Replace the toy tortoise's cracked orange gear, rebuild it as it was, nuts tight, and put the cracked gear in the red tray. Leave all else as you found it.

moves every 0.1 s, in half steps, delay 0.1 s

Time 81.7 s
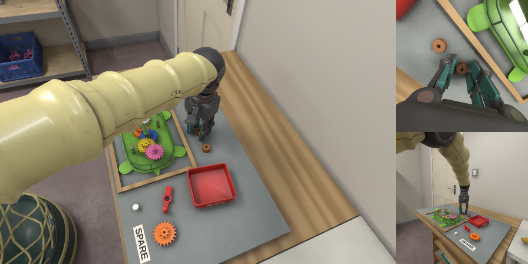C554 R508635355500600500420500561032e442539262

R498468500500504500500
R496456500500532500500
R490450501500562500500e477462506
R476446504500584500500e467450509
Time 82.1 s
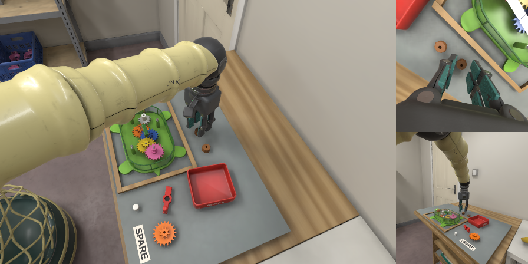C554 R507628355500600500432500573032e440535262

R461448504502596500500e457438512
R449456505500600500500e448432517
R441466506500602500500e444430521
R437478506500602502500e439432526
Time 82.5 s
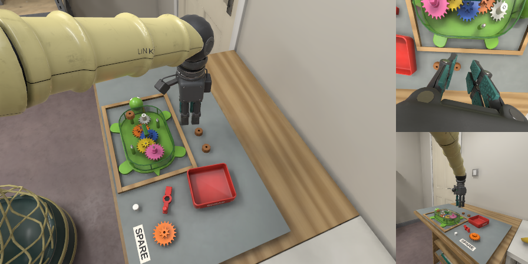C554 R500619356500600500487500599032e431522265

R433486506500600502500e437436532
R431492507500600502500e432440538
R431496507500600500500e427442543
R431498507500600500500e423444549
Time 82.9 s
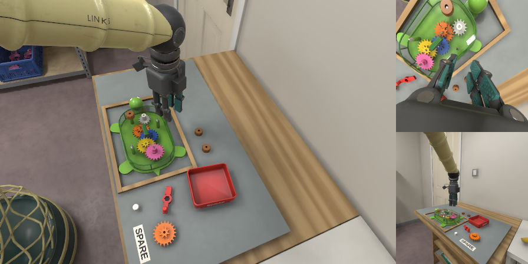C554 R484616357500600500567500574032e417508272

R431500507500602502500e418448554
R431500505500602502500e414454560
R433500506500600500500e409458564
R433500508500600500500e407464565
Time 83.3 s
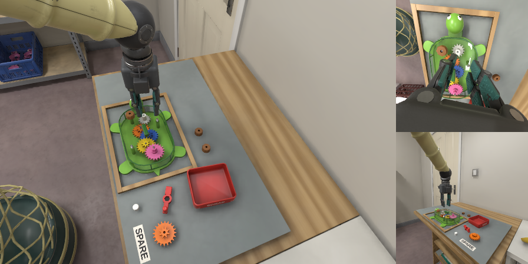C554 R469616359500600500600500506032e399497284

R435504508502596502500
R451516505500580502500e418488574
R472522501500560500500e432502578
R490516501500534500500e463506549
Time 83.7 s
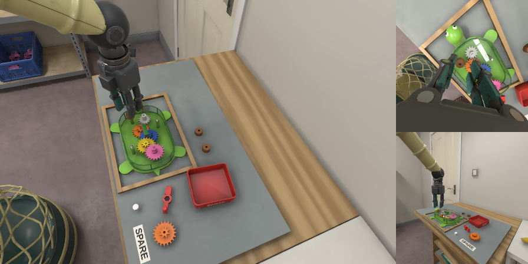C554 R457618360500600500583500444032e379491299

R498506500
hold
hold
hold
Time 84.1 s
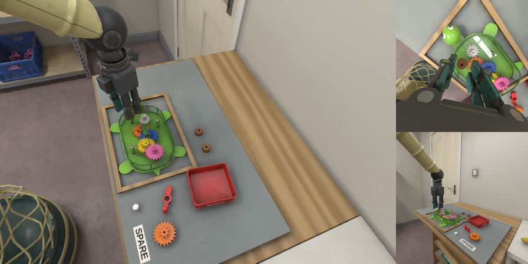C554 R456619360500600500577500436032e375492305

hold
hold
hold
R500518500
